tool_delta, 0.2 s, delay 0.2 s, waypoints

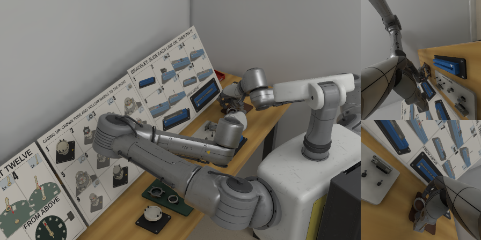R 196 1107 1578, 15 97 19, -74 -1 67, 30, tips 14 19 123, 16 83 124, 7 47 80, -11 43 72. L 139 1009 1359, -47 50 73, -85 -5 -52, 30, tips 14 -18 122, 16 -83 123, 7 -47 80, -11 -43 71. Base. Camera 1120, 0 59 81, 100 0 0

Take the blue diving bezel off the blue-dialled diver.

R500500500500501499492t501507499i501493499m500500500r500500500 L500500500499501499501t500500500i500500500m500500500r500500500 B500500500
